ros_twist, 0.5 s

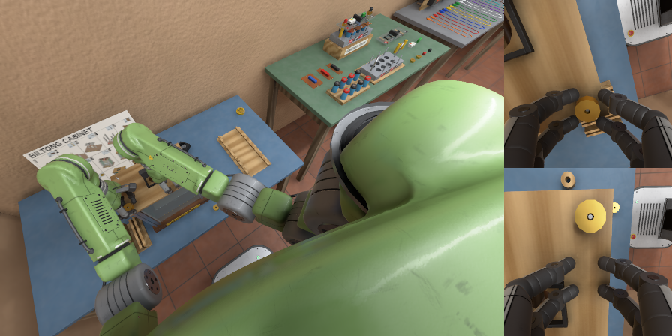R 496 44 1014, 1 0 -100, -100 -2 -1, 25, tips 18 -21 147, 18 19 147, -18 19 147, -18 -20 147. L 488 205 1017, 1 0 -100, -95 31 0, 20, tips 19 18 147, 18 -18 147, -18 -19 147, -18 18 147. Base. Camera 83 -35 1674, 40 -27 -88, -56 -83 0

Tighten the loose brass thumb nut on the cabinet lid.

right_twist: {linear: {x: 0.000, y: 0.000, z: 0.000}, angular: {x: 0.00, y: 0.00, z: 0.00}}
right_gripper: {position: 0.032}
right_thumb: {thumb_x: 0.000, thumb_y: 0.005, thumb_z: 0.000}
right_index: {index_x: 0.000, index_y: -0.002, index_z: 0.001}
right_middle: {middle_x: 0.000, middle_y: 0.000, middle_z: 0.000}
right_ring: {ring_x: 0.000, ring_y: 0.003, ring_z: 0.002}
left_twist: {linear: {x: 0.000, y: -0.001, z: -0.010}, angular: {x: 0.00, y: 0.00, z: 0.21}}
left_gripper: {position: 0.002}
left_thumb: {thumb_x: 0.000, thumb_y: -0.019, thumb_z: -0.004}
left_index: {index_x: 0.000, index_y: 0.020, index_z: -0.004}
left_middle: {middle_x: 0.000, middle_y: 0.020, middle_z: -0.004}
left_ring: {ring_x: 0.000, ring_y: -0.018, ring_z: -0.004}
cmd_vel: {linear: {x: 0.000, y: 0.000}, angular: {z: 0.000}}
